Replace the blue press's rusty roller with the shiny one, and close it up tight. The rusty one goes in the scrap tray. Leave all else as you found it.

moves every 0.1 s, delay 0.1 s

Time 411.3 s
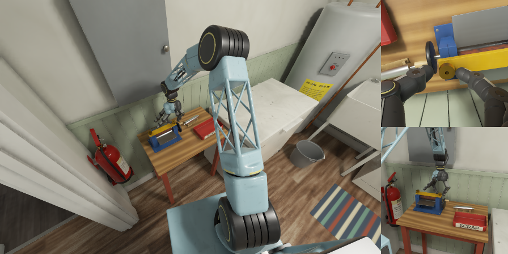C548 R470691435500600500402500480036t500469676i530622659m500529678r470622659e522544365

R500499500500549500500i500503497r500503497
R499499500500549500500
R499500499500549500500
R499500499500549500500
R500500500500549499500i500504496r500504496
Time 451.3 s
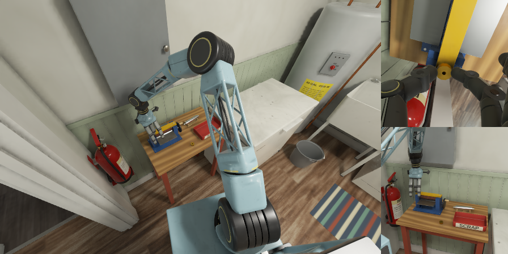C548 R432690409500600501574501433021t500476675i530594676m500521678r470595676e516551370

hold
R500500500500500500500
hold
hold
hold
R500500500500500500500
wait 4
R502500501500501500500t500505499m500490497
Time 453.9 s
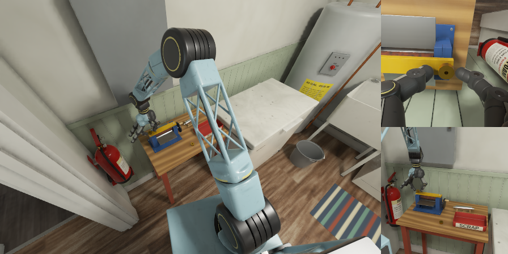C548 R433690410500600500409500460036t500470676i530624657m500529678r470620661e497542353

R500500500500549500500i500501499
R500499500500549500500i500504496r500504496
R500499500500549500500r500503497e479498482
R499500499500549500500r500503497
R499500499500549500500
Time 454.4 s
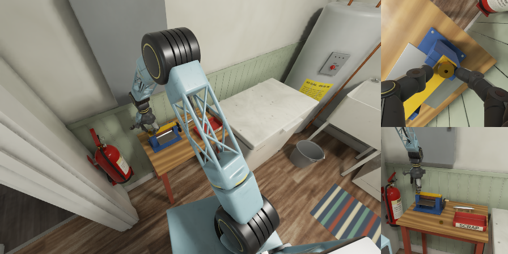C548 R433690410500600500419500559036t500470676i530622659m500528678r470619662e486541344

R501500500500549500500r500503497
R501500500500549499500r500503497
R500500499500549499500r500503497
R499500499500549500500r500503497
R500500499500549500500
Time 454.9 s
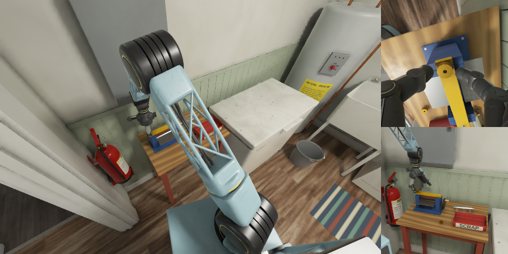C548 R433690410500600500491500600036t500470676i530622659m500528678r470616664e477541337

R500500500500549500500r500505496
R499500500500549500500r500506495
R500500499500549499500r500505496
R500500499500549499500r500505496e477508483
R499500500500549500500r500505496
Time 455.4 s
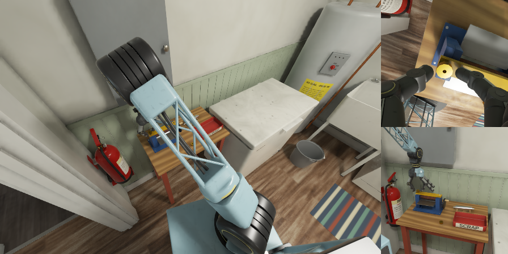C548 R433690409500600500575500566036t500470676i530622659m500528678r470620661e466545328

R500501500500548500500r500505496
R501501500500547500500
R500500500500547500500
R500500499500547499500
R500501500500547499500r500502498
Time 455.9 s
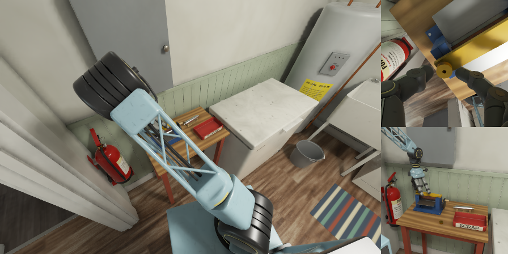C548 R433690409500600500598500480036t500470676i530622659m500528678r470623659e457549321

R499501500499546500500e481514486
R500501500499545500500t500503500i500503497m500497500r500502498
R500500500500545500500t500505500m500495500
R500500500500543499500m500495500e481516486
R500500500500527499500t500505500i500503497m500495500e484515489
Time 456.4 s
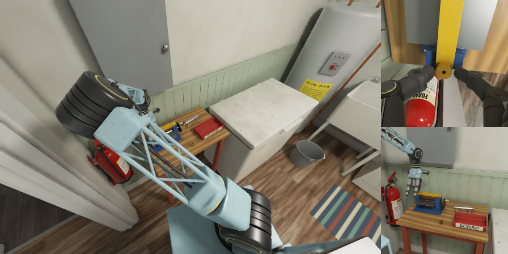C548 R433690410500600500548500412028t500473676i530621660m500524678r470622659e447557313

R500501500500509500500t500499500m500495500
Rt500499500m500495500
Rt500502499m500498499
Rt500508498i500502498m500493497r500501499
R500500500t500512497i500498502m500487495r500496503
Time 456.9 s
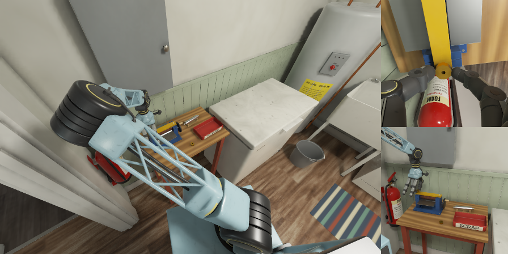C548 R433690409500600500541500409024t500474676i530620661m500521678r470622660e445559312

R500500500500491500500t500513496i500494504m500483494r500493506
R501500500500473500500i500493505r500492506
R501499500500460500500i500493505r500494504
R501499501500455500500i500492505r500495503e514488511
R501499501500454500500i500492505r500494504
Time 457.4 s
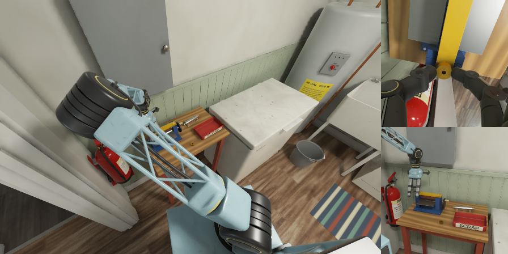C548 R433691410500600500582500442022t500475676i530610668m500521678r470610668e450555316

R500499501500454501500i500492505r500492505
R501499501501454501500i500492505
R500499501501453501500
R500499501500453500500
R500499502500453500500m500483493r500498501
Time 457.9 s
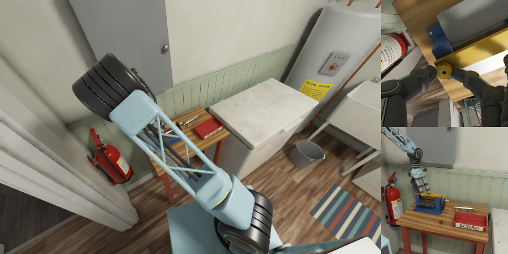C548 R433691410500600500596500527022t500475675i530600675m500521678r470603673e460548324

R499499502500453500500
R499499501500452501500e516493513
R499499502500452501500r500498501
R499499501500452501500
R499499501500451500500
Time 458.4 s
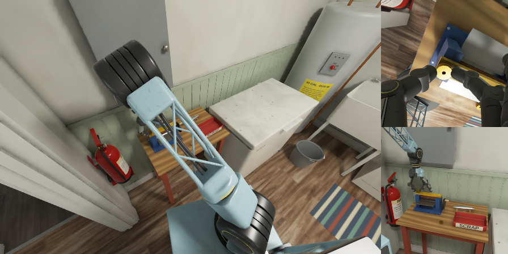C548 R433691410500600500537500593022t500475675i530600675m500520678r470600674e469544331

R499499501500450500500
R499499501500450501500
R499499500500451501500
R499499500500451501500
R499499500500450500500
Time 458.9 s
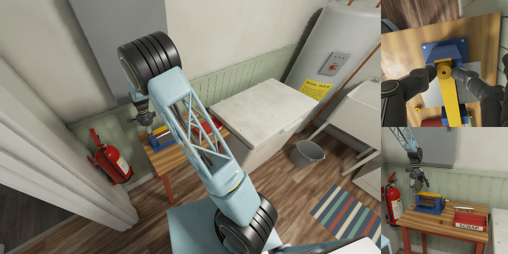C548 R432691410500600500446500584022t500475676i530600675m500520678r470600674e479542340

R500499500500450500500
R500499499500451500500
R500499499500451500500
R501499499500451500500
R501499499500451500500
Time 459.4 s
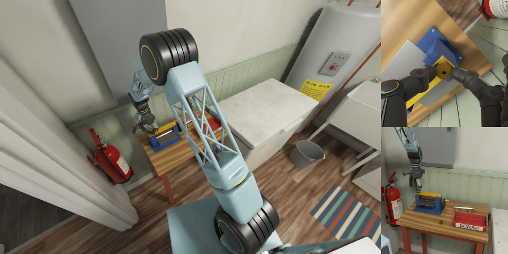C548 R432691410500600501400500495022t500475675i530600675m500521678r470600674e489541347

R502499499499451500500
R502499500499451500500
R502499500500451500500e517503513
R503499499500450500500
R503500500500450500500
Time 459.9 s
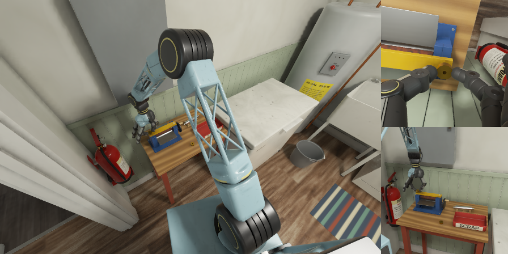C548 R432690409500600501438500422022t500476675i530600675m500521678r470600674e500543355

R503500500499451500500
R504499500499451499500
R504500501500452499500
R504500501500452500500
R505500502500453500500
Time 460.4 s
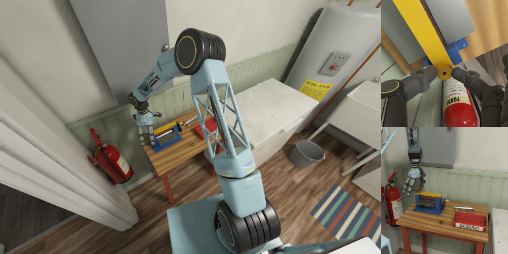C548 R432690409500600500526500404022t500476675i530600675m500521678r470600674e510547364

R505500502500453500500
R504500502499461499500t500506498m500489496r500499500
R504500502499479499500t500501500m500498500r500499500
R503500501t500499500m500501500r500501500
Rm500501500r500501500
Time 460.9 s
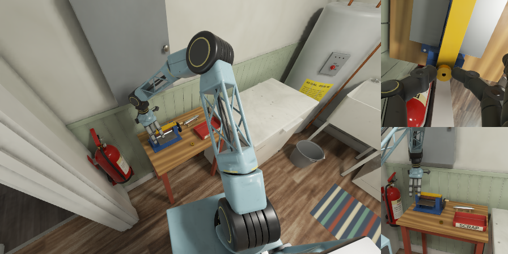C548 R433690410500600500573500432024t500475676i530600675m500522678r470599674e516550369

R501501500500509500500t500499500m500501500
R501500500500527500500m500502500
R500499499500542500500t500496500m500504500
R499499499500547500500t500495500i500511493m500505500r500511493e480488483
R499500499500547500500t500496500i500518488r500514491
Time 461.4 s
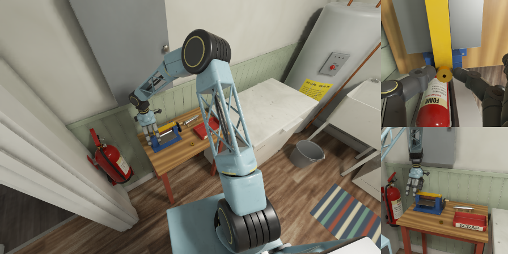C548 R433690410500600500527500404031t500472676i530602674m500526678r470602673e510547364

R500500499500548500500i500519487m500503500r500514490
R500499500501549500500i500514489r500514490
R500499500501549500500i500509493r500511491
R500500499500549500500r500508493
R500500499500549500500i500503498
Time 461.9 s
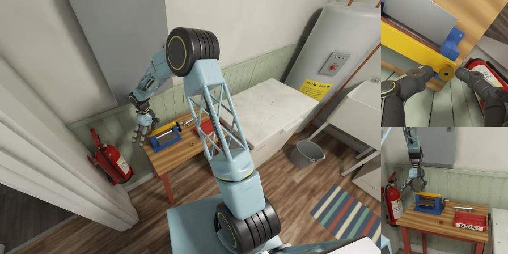C548 R433690410500600500439500421036t500470676i530624658m500528678r470620661e500543356

R500500500500549500500r500503497
R499499499500549500500r500503497
R500499500500549500500i500501499r500503497
R500500500500549500500i500502498r500506494
R500500499500550500500r500507494
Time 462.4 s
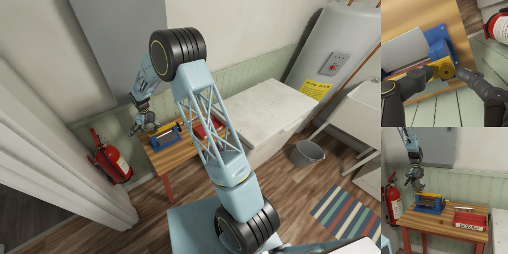C548 R433690410500600500400500503036t500470676i530623659m500529678r470618663e490541348

R500500499500549500500e479499483
R499500499500549500500i500503497r500503497
R499500499500549500500r500503497
R500500500500549500500r500503497
R500500500500549500500r500503497
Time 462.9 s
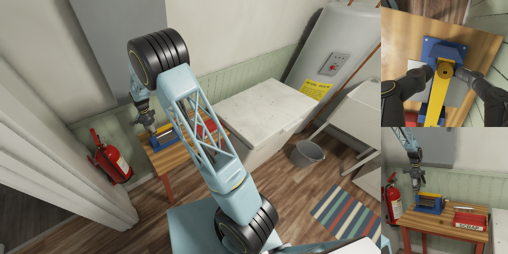C548 R433690410500600500445500583036t500470676i530623659m500529678r470621661e480541339

R500500500500549500500r500505496
R500500499500549500500
R500500499500549500500
R500500500500549500500
R499500500499549500500e478508484
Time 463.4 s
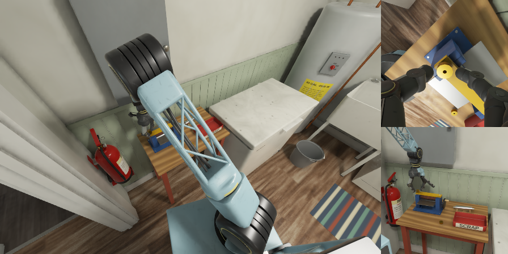C548 R433690410500600500535500594036t500470676i530623659m500529678r470623659e471543332

R500500500499548499500
R499500499500547499500
R500500499500547500500
R500500500500547500500
R500501500500547499500
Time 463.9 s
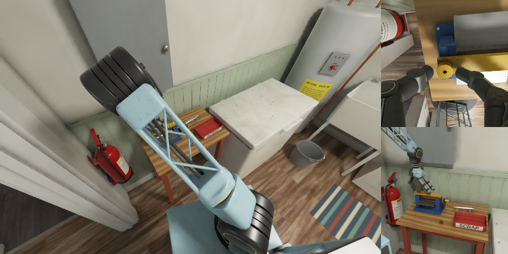C548 R433690410500600500596500529036t500470676i530623659m500529678r470623658e460547323

R499501500500547499500
R500501500500547500500
R501500500500546500500
R500501500500545500500i500502498e481514486
R499500499499545500500t500504500m500496500
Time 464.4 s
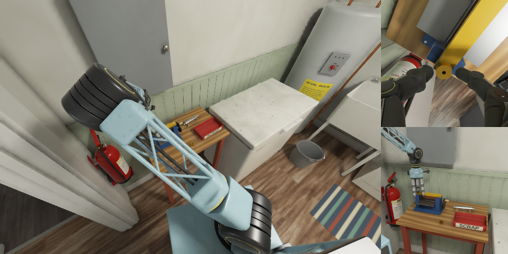C548 R433690410500600500582500443036t500470676i530622659m500529678r470623658e450554316

R500501499499545499500t500505500m500495500e477521484
R501501501500540499500m500495500e476524482
R499501500500522500500t500505500m500495500
R500500500500506500500t500499500m500495500
Rm500495500
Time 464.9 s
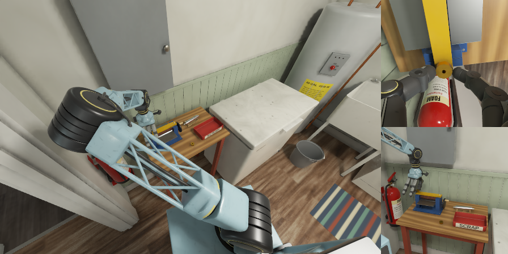C548 R433690410500600500540500409025t500474676i530622660m500522678r470623658e442562310

Rt500502499m500498499r500501499
R500500500500494500500t500508498i500501499m500492497r500499501
R501500500500477500500t500512497i500497503m500485494r500495504e506494504
R501500500500461500500t500512496i500493506m500483493r500492507
R501499500500455501500t500512496i500492506m500483493r500491507
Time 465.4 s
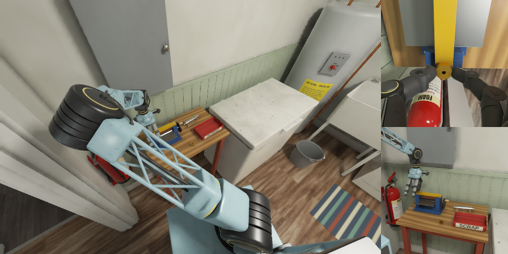C548 R433690409501600500568500426022t500475676i530618663m500521678r470618663e445559312

R501499501500454501500i500492506m500483494r500492506
R501499501501455500500i500493505r500492506e514487510
R500499501501455500500i500493504r500493505
R500499501500454501500
R501499501500454501500t500510497i500496502r500499500
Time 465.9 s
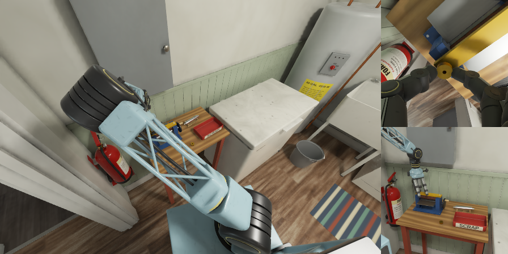C548 R433691409500600500600500505022t500476675i530606671m500521678r470607671e454551319

R500499501501453501500i500494504e516489511
R499499501501453500500i500493504m500482493r500501499
R499499501500453500500i500495503m500483494r500496502
R499499501500453501500i500499500r500494504
R499499501500452501500i500499500r500494503
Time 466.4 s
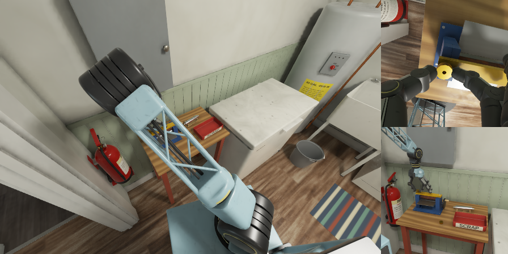C548 R433691410500600500559500581022t500476676i530600675m500521678r470604672e463546326

R499499501500452500500
R499499501500452500500i500497501m500482493
R499499500500451501500i500496501r500497501
R499499500500450501500i500496501r500496502
R499499500500450500500
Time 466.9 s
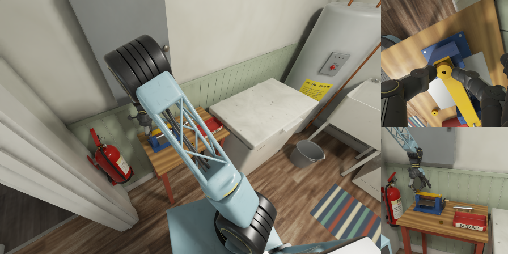C548 R433691410500600501469500595022t500476676i530595676m500521678r470598675e474542335

R499499499500451500500r500496502e516497513
R499499499500451500500
R499499499500451500500
R500499499499451500500
R501499499499450500500
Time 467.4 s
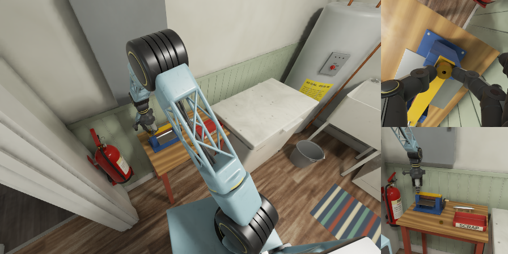C548 R432691410500600501405500531022t500476676i530594676m500521678r470595677e483541342

R501499499500450500500
R501499498500451500500
R502499498499451500500
R502499499499451499500e517502513
R503499499500450499500
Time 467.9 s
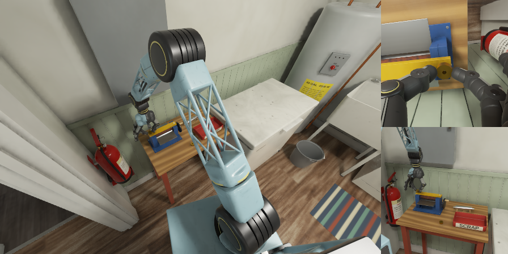C548 R432690410500600500419500441022t500476676i530594676m500521678r470595677e493542350

R503499499500450500500
R504500500499451500500
R505500500500451500500
R505500501500451499500
R505500501500452499500m500483494
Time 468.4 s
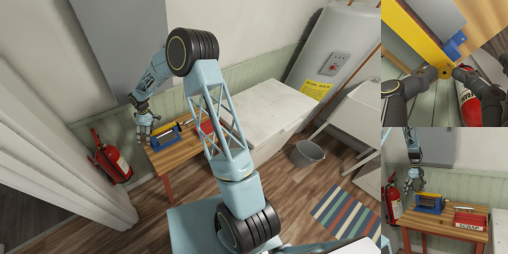C548 R432690409500600500501500400022t500476676i530594676m500522678r470595677e504544359

R505500502500453500500e517506513
R505500502500453500500
R505500502500455499500t500508497m500486495
R503500502500471499500t500503499m500495499
R502500501t500499500m500501500
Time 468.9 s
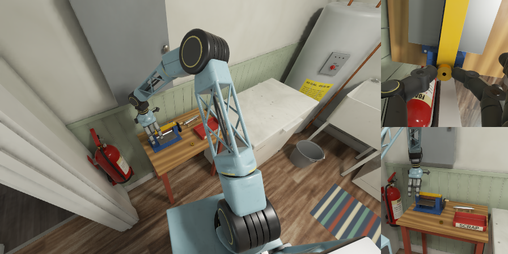C548 R432690409500600500572500431022t500476676i530594676m500521678r470595677e511548365

Rm500501500
R502500500500503500500t500499500m500501500
R502500500500519500500t500499500m500501500
R501500499500538500500t500497500i500502499m500503500r500502499
R499499499500546500500t500494500i500510495m500505500r500510495
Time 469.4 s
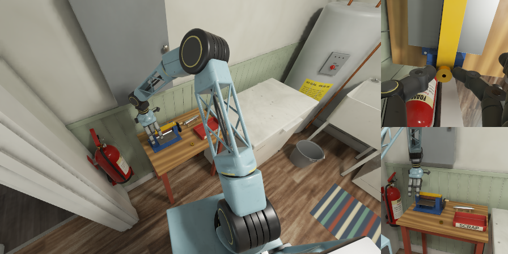C548 R433690410500600500551500414027t500474676i530595676m500524678r470595676e509546363

R500499499500547500500t500496500i500516492r500517491
R500500500500548500500i500521488r500518489
R500500500500549500500i500515490r500515490
R500499500500549500500i500513490r500512491
R500499499500549500500i500509493r500509492e480494483
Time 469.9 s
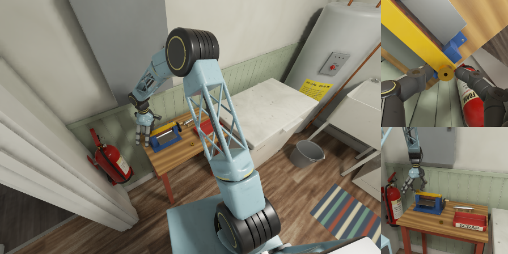C548 R433690410500600500462500408035t500470676i530618662m500528678r470619662e500543356

R500500499500549500500r500506495
R499500499500549500500r500504496
R500500500500549500500
R500500500500549500500r500504496
R500500499500549500500r500503497
